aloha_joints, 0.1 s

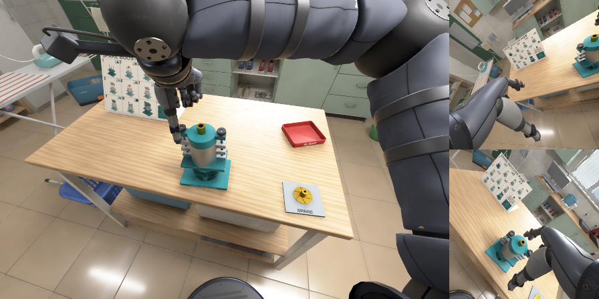R joints 113 11 -80 107 -101 101 -85, 437 54 355, 0 0 -100, 100 0 0, 96, tips 15 -12 123, 24 105 124, 6 106 125, -10 40 66, -22 39 59. L joints 45 99 3 120 104 -94 30, 356 394 422, 0 -1 -100, -100 2 0, 96, tips 15 12 123, 24 -105 124, 6 -106 125, -10 -40 67, -22 -39 60. Torso joints 756. Base. Head -6 48. Camera 128 -9 586, 67 -7 -74, -11 -99 0
[0.778, 1.724, 0.045, 2.090, 1.815, -1.638, 0.516, 1.00, 0.015, 0.012, 0.123, 0.024, -0.105, 0.124, 0.006, -0.106, 0.125, -0.010, -0.040, 0.067, -0.022, -0.039, 0.060, 1.980, 0.188, -1.399, 1.876, -1.757, 1.758, -1.491, 1.00, 0.015, -0.012, 0.123, 0.024, 0.105, 0.124, 0.006, 0.106, 0.125, -0.010, 0.040, 0.066, -0.022, 0.039, 0.059, 0.756, 0.000, 0.000, 0.000, -0.110, 0.832]

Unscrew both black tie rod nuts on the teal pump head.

[0.839, 1.636, -0.055, 2.062, 1.778, -1.616, 0.465, 1.00, 0.015, 0.012, 0.123, 0.023, -0.106, 0.124, 0.006, -0.106, 0.125, -0.010, -0.040, 0.066, -0.022, -0.038, 0.060, 1.979, 0.187, -1.400, 1.874, -1.758, 1.758, -1.492, 1.00, 0.015, -0.012, 0.123, 0.023, 0.106, 0.124, 0.006, 0.106, 0.125, -0.010, 0.041, 0.066, -0.022, 0.038, 0.060, 0.756, 0.000, 0.000, 0.000, -0.110, 0.832]
